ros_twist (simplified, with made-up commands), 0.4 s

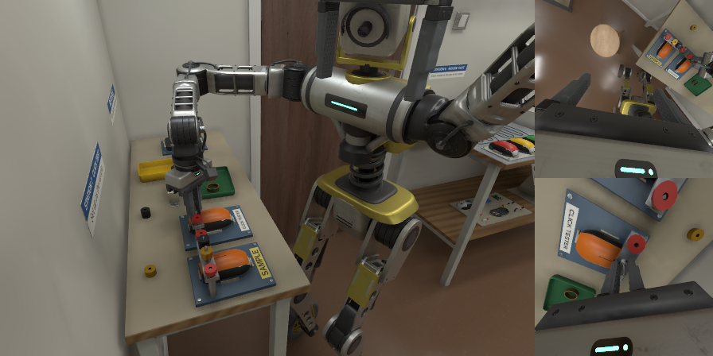R 429 -175 86, 0 0 -100, 94 35 0, 15. L 382 223 475, 0 0 -100, 0 -100 0, 110. Base. Camera 698 435 555, -55 -66 -51, -78 63 1

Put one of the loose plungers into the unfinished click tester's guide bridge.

right_twist: {linear: {x: 0.000, y: 0.000, z: 0.000}, angular: {x: 0.00, y: 0.00, z: 0.00}}
right_gripper: {position: 0.028}
left_twist: {linear: {x: 0.000, y: 0.000, z: 0.000}, angular: {x: 0.00, y: 0.00, z: 0.00}}
left_gripper: {position: 0.110}
cmd_vel: {linear: {x: 0.000, y: 0.000}, angular: {z: 0.000}}
